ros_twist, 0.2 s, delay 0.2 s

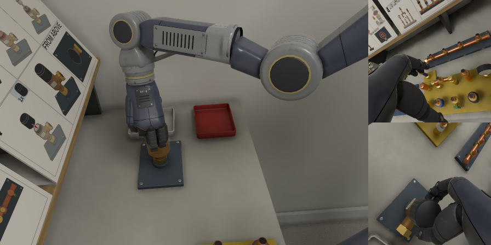R 486 -522 120, -4 -34 -94, 15 93 -34, 53, tips 15 12 125, 24 80 125, 5 79 125, -10 43 56, -22 42 51. L 425 -52 263, 0 0 -100, -100 0 0, 96, tips 15 12 123, 21 -106 124, 4 -106 125, -13 -107 122, -28 -104 102. Base. Camera 582 3 591, -23 -73 -65, -94 35 -6

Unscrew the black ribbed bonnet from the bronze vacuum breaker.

right_twist: {linear: {x: 0.000, y: 0.005, z: 0.000}, angular: {x: 0.02, y: -0.03, z: 0.26}}
right_gripper: {position: 0.038}
right_thumb: {thumb_x: 0.000, thumb_y: 0.000, thumb_z: 0.000}
right_index: {index_x: 0.000, index_y: 0.000, index_z: 0.000}
right_middle: {middle_x: 0.000, middle_y: 0.000, middle_z: 0.000}
right_ring: {ring_x: 0.000, ring_y: 0.000, ring_z: 0.000}
right_little: {little_x: 0.000, little_y: 0.000, little_z: 0.000}
left_twist: {linear: {x: 0.000, y: 0.000, z: 0.000}, angular: {x: 0.00, y: 0.00, z: 0.00}}
left_gripper: {position: 0.096}
left_thumb: {thumb_x: 0.000, thumb_y: 0.000, thumb_z: 0.000}
left_index: {index_x: 0.000, index_y: 0.000, index_z: 0.000}
left_middle: {middle_x: 0.000, middle_y: 0.000, middle_z: 0.000}
left_ring: {ring_x: 0.000, ring_y: 0.000, ring_z: 0.000}
left_little: {little_x: 0.000, little_y: 0.000, little_z: 0.000}
cmd_vel: {linear: {x: 0.000, y: 0.000}, angular: {z: 0.00}}
